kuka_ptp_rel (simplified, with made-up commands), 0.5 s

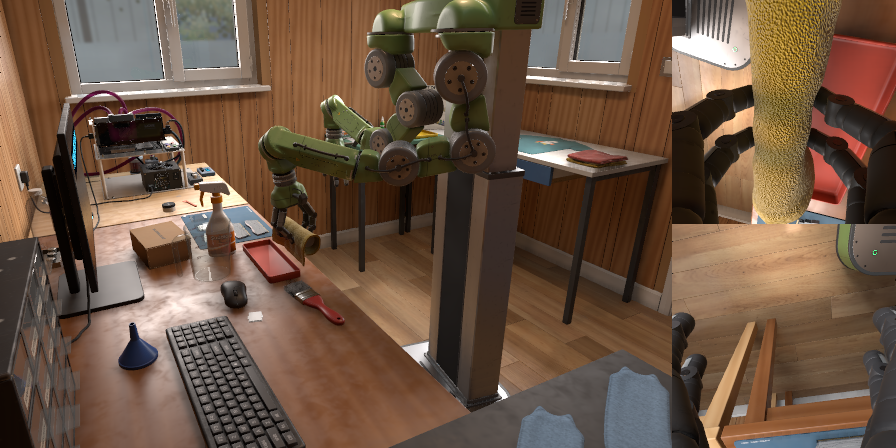R joints 72 -51 85 77 122 145 -39, 173 -474 114, 0 0 -100, 0 100 0, 126, tips 18 -74 147, 18 74 147, -18 74 147, -18 -74 147. L joints -27 -13 78 39 128 146 -14, 428 -5 102, -16 -3 -99, 95 26 -17, 35, tips 19 26 147, 18 -26 147, -18 -27 147, -18 24 147. Torso joints 676. Base. Camera 688 1209 597, -27 -89 -35, -95 30 -2

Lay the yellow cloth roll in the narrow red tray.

R: PTP_REL {A1 0.04, A2 -0.09, A3 0.04, A4 0.08, A5 -0.02, A6 0.03, A7 -0.06}
L: PTP_REL {A1 -4.15, A2 4.74, A3 -3.74, A4 -2.44, A5 1.52, A6 -2.76, A7 0.28}
L: GRIP(20.2)
